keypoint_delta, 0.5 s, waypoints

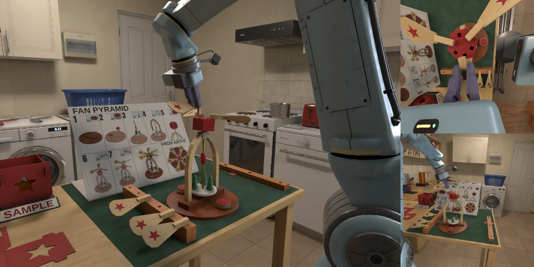R -9 53 688, 26 92 31, 76 0 -65, 11. Camera 1208, 0 19 98, 100 -1 0

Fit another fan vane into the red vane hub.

R506500500498500500493500508
